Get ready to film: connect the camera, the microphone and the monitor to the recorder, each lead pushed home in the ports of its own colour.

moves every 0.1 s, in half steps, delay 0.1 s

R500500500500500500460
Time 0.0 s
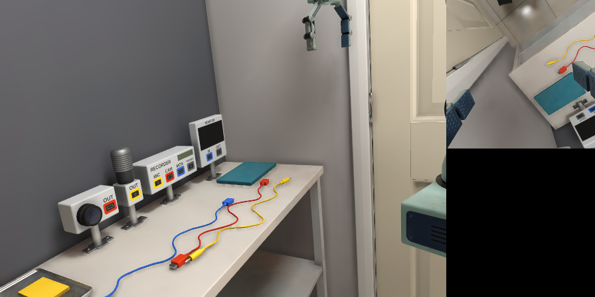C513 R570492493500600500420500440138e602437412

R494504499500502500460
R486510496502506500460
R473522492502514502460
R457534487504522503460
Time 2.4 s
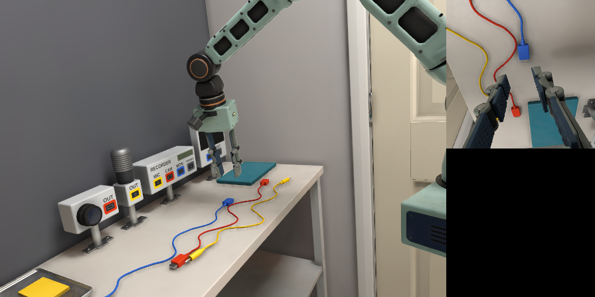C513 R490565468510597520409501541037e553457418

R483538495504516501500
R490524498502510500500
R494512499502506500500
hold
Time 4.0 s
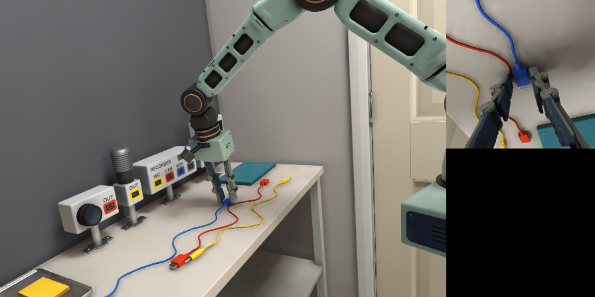C513 R488581468513597520414501550028e544465418

R500502500
R500500500500500502472
hold
hold
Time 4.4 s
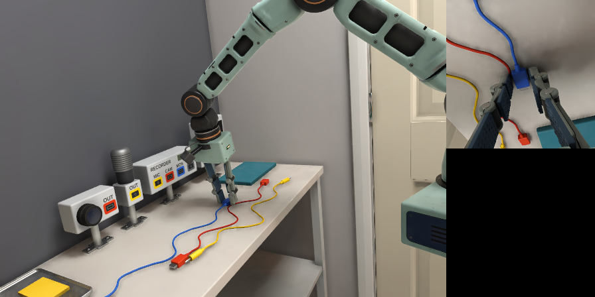C513 R487581468512597520414500550021e545465418

hold
hold
hold
hold
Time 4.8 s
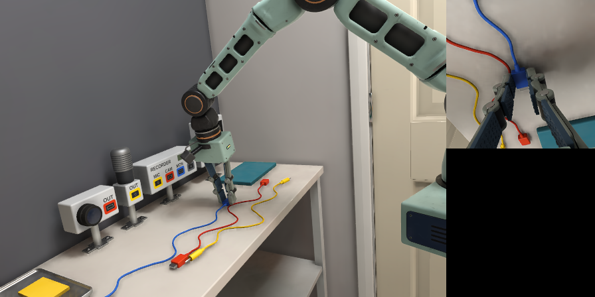C513 R487581468512597520414500550019e545465418

hold
R502494502
R502488502
R501478504500498500500
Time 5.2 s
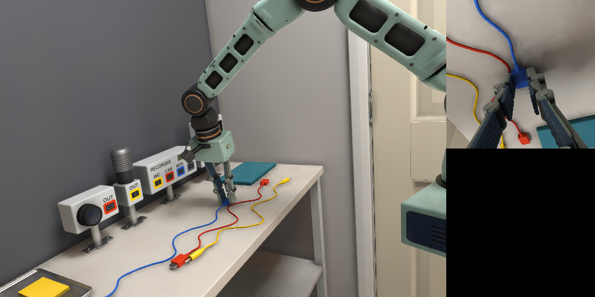C513 R488580468512597520414500550019e545464418

R501470506500494498500
R503460509500484498500
R504452511500474500500
R506442515500468500500
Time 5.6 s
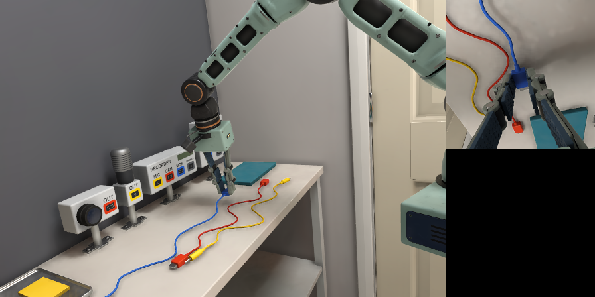C513 R488571470510597522408500540019e549460418

R505434517500464500500
R505432519500462500500
R506430523500462500500
R509434530500462500500
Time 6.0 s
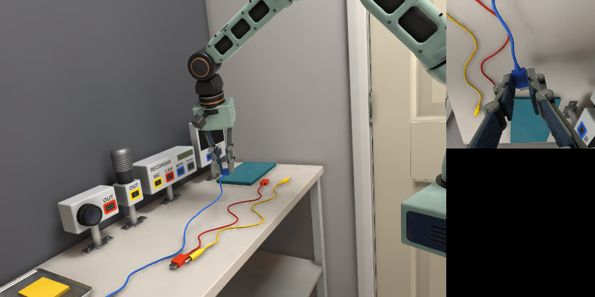C513 R489557474503597524401500513019e559453419

R512442538500464498500
R514456551500464498500
R517468561500462500500
R520482568500462500500
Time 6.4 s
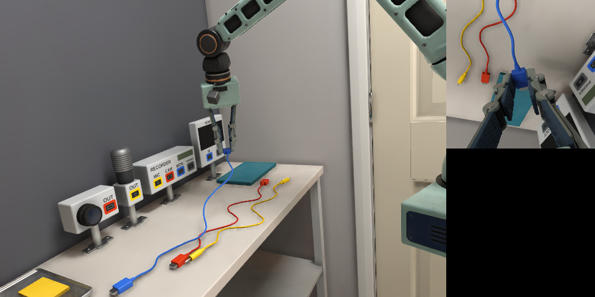C513 R492547485497597524401500485019e565450424

R520494568500464500500
R515508569500462500500
R509516570502462500500
R502524563502462500500
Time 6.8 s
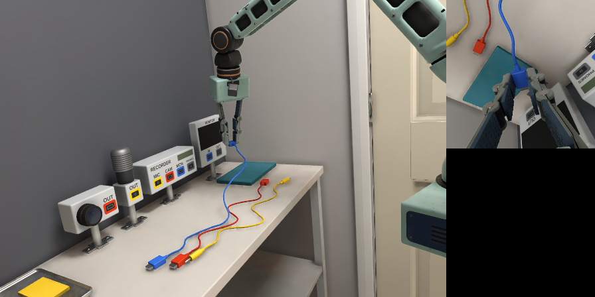C513 R496547500490597522409500458019e568452433

R494530554500464500500
R487534545500464500500
R484534536500462500500
R485530528502462500500
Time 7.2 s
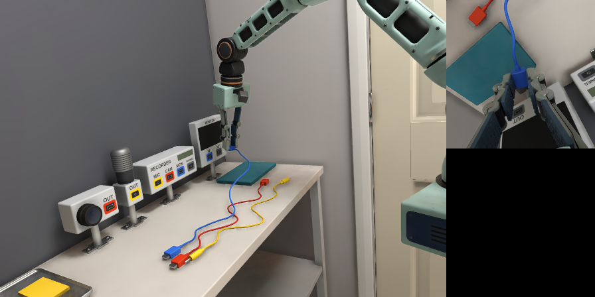C513 R493554510485597518425500434019e567458443

R486528522502462502500
R487524516500466502500
R490518513500472500500
R493512509500480500500
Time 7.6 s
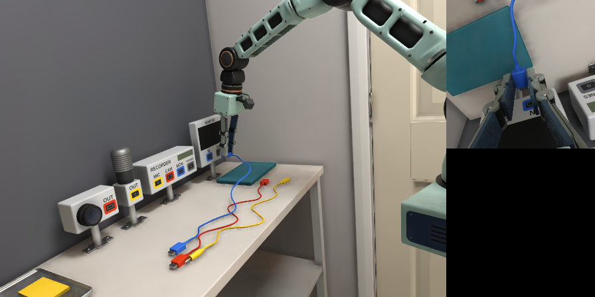C513 R491559514480597513443500418019e567463450

R495508505500488500500
R497504504
R498502500500498500500
R500500500
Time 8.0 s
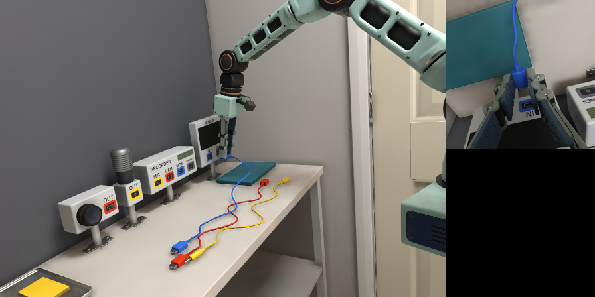C513 R490561515479597512448500414019e567464451

hold
R500500502
R493502505
R486502512
R477502517
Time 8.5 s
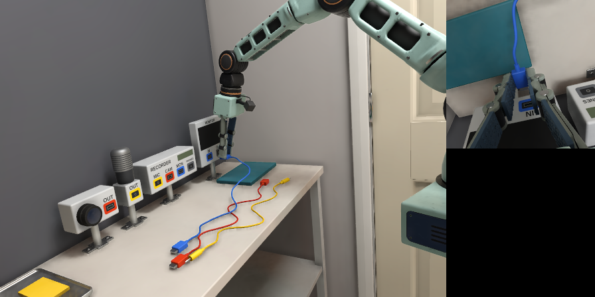C513 R489561516479597512448500414019e566466452

R475502518
R477502515
R482500511
R485498508
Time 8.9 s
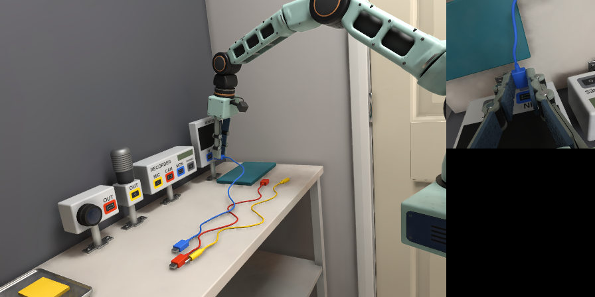C513 R484561519480597512448500414019e562471455

R489500506
R491500507
R491500507
R487500508
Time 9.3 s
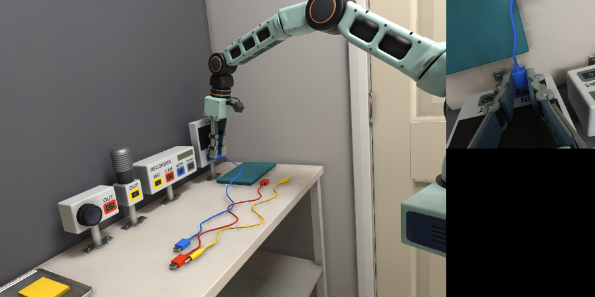C513 R482561521480597512448500414019e560474456

R482500511
R478500513
R475502514
R473502516
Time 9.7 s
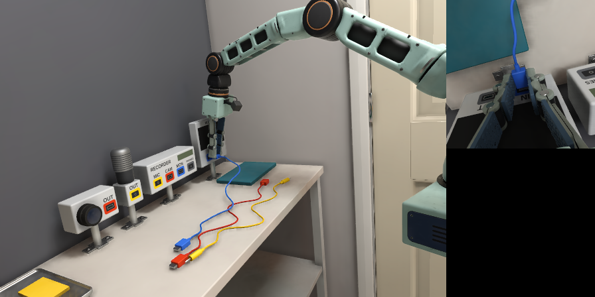C513 R481561521482598510448499414019e558478457

R473502516
R473502516
hold
hold
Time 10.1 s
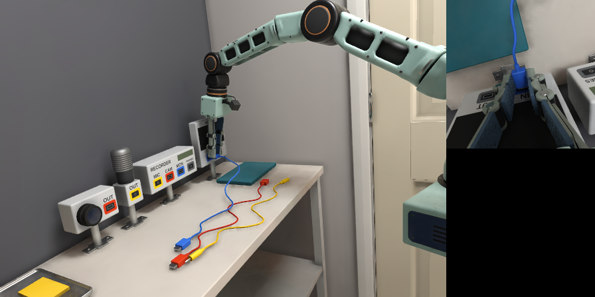C513 R481561522483598510448499414019e557479457

hold
R473502516
R469502517
R467502519
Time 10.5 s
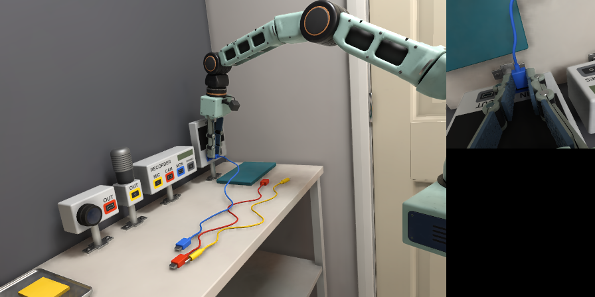C513 R480561522483598510448499414019e556480458

R467502519507500509500
R467502519
hold
hold
R482502511
